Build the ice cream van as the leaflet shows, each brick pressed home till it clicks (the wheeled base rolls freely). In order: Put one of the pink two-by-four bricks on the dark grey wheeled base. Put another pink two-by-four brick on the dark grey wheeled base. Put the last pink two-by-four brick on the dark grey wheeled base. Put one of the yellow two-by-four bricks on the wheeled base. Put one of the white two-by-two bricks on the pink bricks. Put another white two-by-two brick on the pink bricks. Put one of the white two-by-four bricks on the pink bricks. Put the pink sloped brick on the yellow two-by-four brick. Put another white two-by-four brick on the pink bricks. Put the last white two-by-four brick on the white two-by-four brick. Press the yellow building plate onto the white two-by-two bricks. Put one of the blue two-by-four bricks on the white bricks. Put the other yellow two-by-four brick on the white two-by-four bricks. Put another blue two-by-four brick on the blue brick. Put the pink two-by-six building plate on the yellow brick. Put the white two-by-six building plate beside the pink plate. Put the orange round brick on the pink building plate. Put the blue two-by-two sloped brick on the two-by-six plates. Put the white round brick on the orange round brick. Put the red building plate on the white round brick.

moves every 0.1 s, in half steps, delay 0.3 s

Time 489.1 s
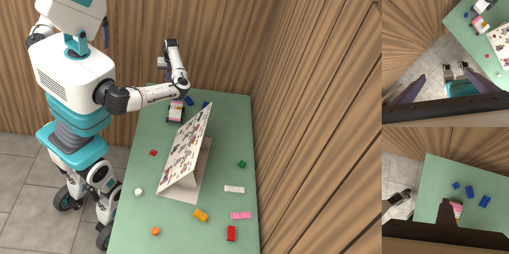C548 R505829620500600504600500501001e516765543 L416753600500600500579500438128e367720645

R570546520520564488500
R570548517519564487500
R562550516519562484500
R553552511514558483500
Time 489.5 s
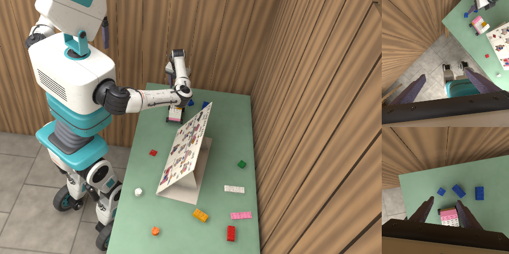C548 R520839624509598518589500455082e518770537 L416753600500600500579500438128e367720645

R533546507509542486500
R516532506506524490500
R506518502504512495500
hold
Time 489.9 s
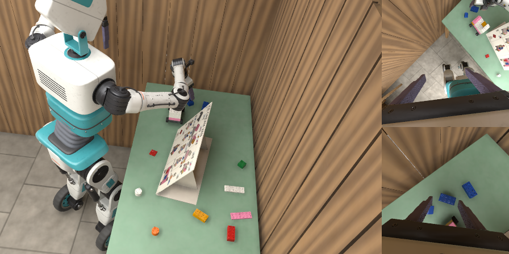C548 R534850627529593521559500419082e514776539 L416753600500600500579500438128e367720645

R500500500
hold
hold
R501514498
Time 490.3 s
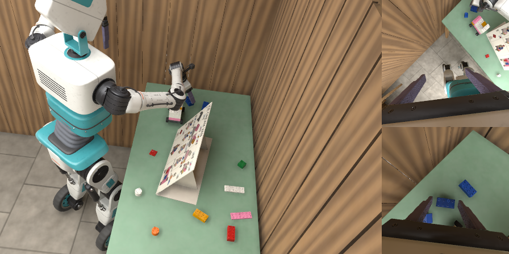C548 R536854628535591520548500413082e512778541 L416753600500600500579500438128e367720645

R503526497
R501530496
R500526497
R500516500
R499508502
